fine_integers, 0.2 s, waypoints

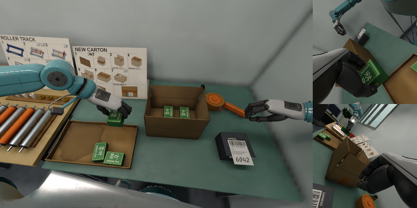R 463 -287 207, 13 40 -91, 27 87 42, 6, tips 15 37 124, 21 57 126, 4 58 125. L 362 220 214, 13 2 -99, -11 99 0, 46, tips 16 -15 124, 21 -76 125, 4 -76 125. Base. Head 12 52. Camera 132 16 624, 60 13 -79, 21 -98 0
46271,-28677,20745,4565,29705,6557,567,1537,3667,12412,2106,5709,12553,397,5758,12550,36218,21957,21364,-1679,30006,188,4634,1559,-1473,12431,2060,-7601,12512,380,-7615,12522,0,0,0,2100,9083

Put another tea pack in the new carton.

46278,-28695,20740,4582,29704,6618,576,1518,3611,12369,2103,5776,12484,399,5740,12533,45504,7534,24090,-1449,29945,63,3263,1635,-3155,12155,2029,-6499,12341,406,-7037,12325,-5,-1,-3,1919,8971
